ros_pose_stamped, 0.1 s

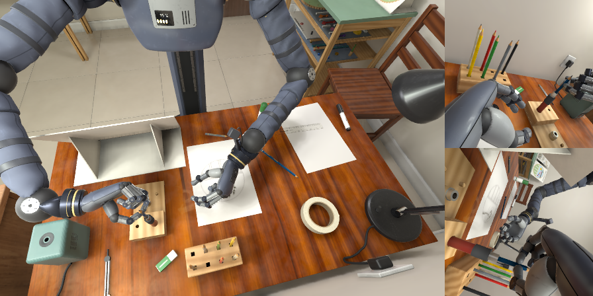R 619 -96 156, 55 76 -36, -80 60 5, 0, tips 18 36 106, 19 54 108, 7 44 68, -10 41 60, -21 40 55. L 549 29 103, 5 -90 -43, -100 -5 0, 33, tips 15 -23 124, 24 -71 125, 6 -71 125, -10 -40 66, -21 -39 60. Base. Camera 764 70 708, -50 7 -86, 9 100 3
right_pose: {position: {x: 0.6188, y: -0.0959, z: 0.1559}, orientation: {x: -0.354, y: 0.743, z: 0.272, w: 0.498}}
right_gripper: {position: 0.0000}
right_thumb: {thumb_x: 0.0178, thumb_y: 0.0357, thumb_z: 0.1064}
right_index: {index_x: 0.0193, index_y: 0.0537, index_z: 0.1081}
right_middle: {middle_x: 0.0065, middle_y: 0.0443, middle_z: 0.0677}
right_ring: {ring_x: -0.0096, ring_y: 0.0414, ring_z: 0.0603}
right_little: {little_x: -0.0211, little_y: 0.0403, little_z: 0.0546}
left_pose: {position: {x: 0.5487, y: 0.0290, z: 0.1025}, orientation: {x: 0.612, y: -0.583, z: 0.388, w: 0.367}}
left_gripper: {position: 0.0330}
left_thumb: {thumb_x: 0.0149, thumb_y: -0.0228, thumb_z: 0.1244}
left_index: {index_x: 0.0239, index_y: -0.0708, index_z: 0.1252}
left_middle: {middle_x: 0.0063, middle_y: -0.0710, middle_z: 0.1250}
left_ring: {ring_x: -0.0098, ring_y: -0.0401, ring_z: 0.0659}
left_little: {little_x: -0.0210, little_y: -0.0393, little_z: 0.0596}
base: {forward: 0.0000, left: 0.0000, turn_left: 0.000}

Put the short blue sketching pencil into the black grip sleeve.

right_pose: {position: {x: 0.6189, y: -0.0960, z: 0.1507}, orientation: {x: -0.354, y: 0.743, z: 0.271, w: 0.498}}
right_gripper: {position: 0.0003}
right_thumb: {thumb_x: 0.0180, thumb_y: 0.0384, thumb_z: 0.1054}
right_index: {index_x: 0.0198, index_y: 0.0508, index_z: 0.1063}
right_middle: {middle_x: 0.0065, middle_y: 0.0443, middle_z: 0.0678}
right_ring: {ring_x: -0.0096, ring_y: 0.0414, ring_z: 0.0598}
right_little: {little_x: -0.0211, little_y: 0.0403, little_z: 0.0543}
left_pose: {position: {x: 0.5486, y: 0.0291, z: 0.1026}, orientation: {x: 0.612, y: -0.583, z: 0.388, w: 0.367}}
left_gripper: {position: 0.0332}
left_thumb: {thumb_x: 0.0151, thumb_y: -0.0229, thumb_z: 0.1245}
left_index: {index_x: 0.0239, index_y: -0.0712, index_z: 0.1253}
left_middle: {middle_x: 0.0063, middle_y: -0.0702, middle_z: 0.1249}
left_ring: {ring_x: -0.0099, ring_y: -0.0405, ring_z: 0.0664}
left_little: {little_x: -0.0207, little_y: -0.0390, little_z: 0.0603}
